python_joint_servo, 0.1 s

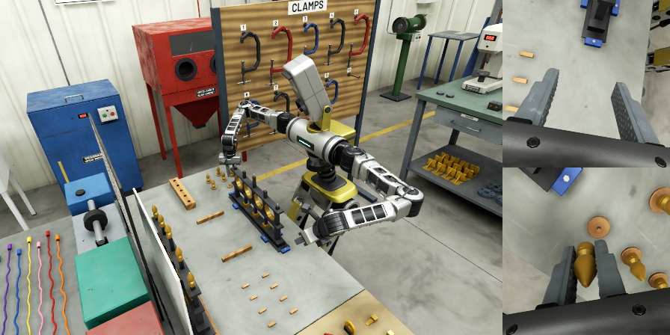R joints 91 81 -102 126 -97 81 -9, 330 -327 85, 0 0 -100, 81 -59 0, 19. L joints 93 82 -88 94 -52 87 -79, 394 347 206, -1 -61 -79, -100 2 0, 55. Torso joints 392. Base. Camera 955 956 1019, -43 -73 -53, -85 53 -4
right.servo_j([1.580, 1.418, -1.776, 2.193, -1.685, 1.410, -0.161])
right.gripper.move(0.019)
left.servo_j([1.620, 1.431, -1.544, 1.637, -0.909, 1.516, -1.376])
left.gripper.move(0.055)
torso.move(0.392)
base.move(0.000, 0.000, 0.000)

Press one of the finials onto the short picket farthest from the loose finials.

right.servo_j([1.644, 1.393, -1.700, 2.301, -1.596, 1.523, -0.036])
right.gripper.move(0.000)
